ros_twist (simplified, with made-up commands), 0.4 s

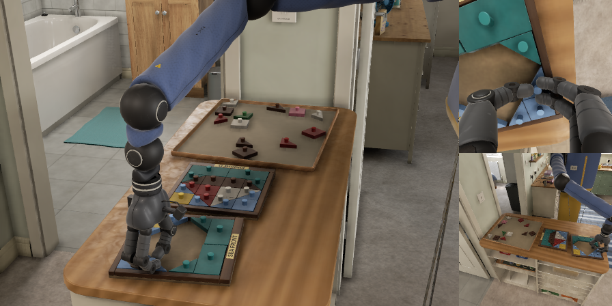R 785 191 20, 0 0 -100, 34 94 0, 2, tips 0 -14 158, 15 10 160, -15 10 160. Base. Camera 439 1244 777, 15 -90 -42, -99 -16 -2

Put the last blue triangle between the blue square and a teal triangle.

twist: {linear: {x: -0.001, y: 0.001, z: 0.010}, angular: {x: 0.00, y: 0.00, z: 0.00}}
gripper: {position: 0.023}
thumb: {thumb_x: 0.000, thumb_y: -0.028, thumb_z: 0.005}
index: {index_x: 0.000, index_y: 0.033, index_z: 0.001}
middle: {middle_x: 0.000, middle_y: 0.032, middle_z: 0.001}
cmd_vel: {linear: {x: 0.000, y: 0.000}, angular: {z: 0.000}}
